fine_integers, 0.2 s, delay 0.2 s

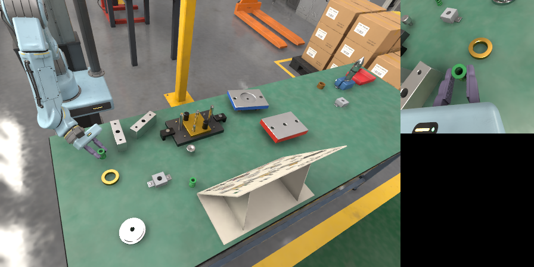R 594 77 53, 70 51 -50, 58 -81 -1, 23. Camera 1157 94 765, -54 39 -74, 46 88 13
59373,7740,5327,-23587,-7532,-13625,2304

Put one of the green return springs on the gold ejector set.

62120,17014,6939,-21471,-10478,-12379,1280
